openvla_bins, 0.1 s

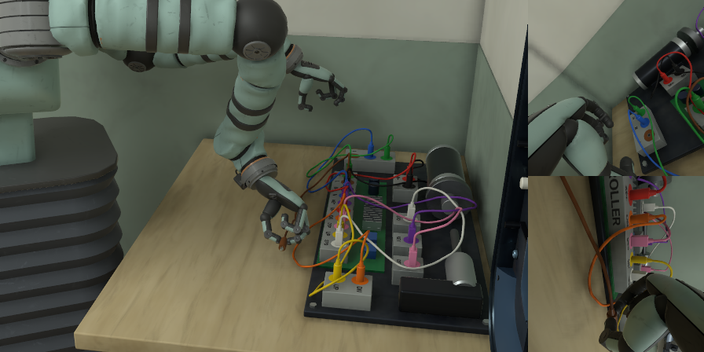R 34 115 1256, -11 95 -29, 99 7 -13, 2, tips 15 28 91, 16 48 92, 5 37 54. L 126 -141 1575, 18 91 38, -98 20 -2, 29, tips 13 -11 91, 13 -68 91, 5 -36 62. Base. Camera 1484, 1 -92 -40

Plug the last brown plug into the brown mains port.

128 114 129 142 129 126 1 128 128 128 128 128 128 128 128 128 128 128 128 128 128 128 92 128 128 128 128 128 128 128 128 128 128 128 128
